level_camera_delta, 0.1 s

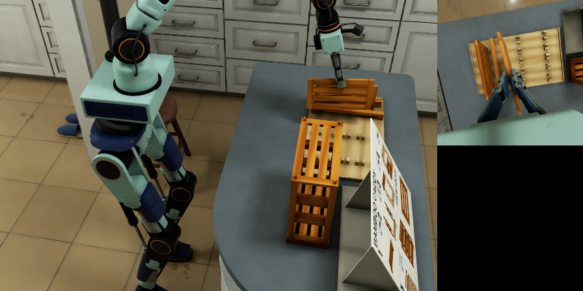R 344 941 1337, 27 96 -9, -12 -6 -99, 7. Base. Camera 1130, -2 67 74, 100 4 0

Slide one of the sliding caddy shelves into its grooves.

R450479470484479500493 B500500500
